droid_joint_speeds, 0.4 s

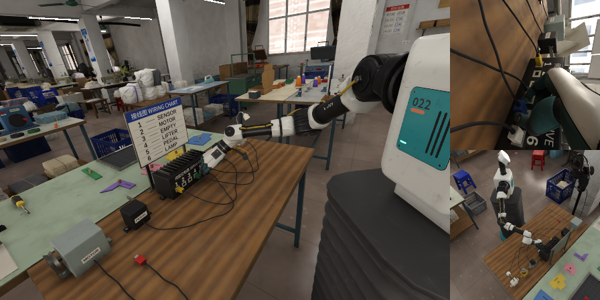R joints 4 55 74 90 -41 -97, 478 -580 46, 51 -36 -78, 60 80 2, 7, tips 15 30 124, 16 59 125, 7 45 62, -10 43 56, -22 41 51. Torso joints 386. Base. Camera 388 272 563, -1 -90 -43, -99 6 -9

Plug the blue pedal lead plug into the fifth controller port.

[0.07, -0.03, -0.06, -0.02, -0.04, -0.04, 1.00, 0.000, 0.000, 0.000, 0.000, 0.000, 0.000, 0.000, 0.000, 0.000, 0.000, 0.000, 0.000, 0.000, 0.000, 0.000, 0.000, 0.000, 0.000, 0.000]
